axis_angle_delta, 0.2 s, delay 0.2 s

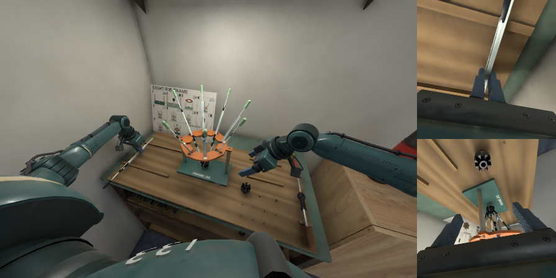R 477 0 939, 12 53 -84, -98 21 -1, 96. L 499 560 801, 16 1 -99, -1 100 0, 8. Base. Head 19 40. Camera 110 28 1341, 72 25 -64, 33 -95 0

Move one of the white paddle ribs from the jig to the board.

right position: 0.2 0.7 -0.4; rotation: 0.50 -0.25 -0.83 3.4
left position: 0.0 0.0 -0.8; rotation: 0.68 -0.70 -0.22 0.2; gripper: 0.0
base: 0.0 0.0 0.0
head: -0.1 0.0
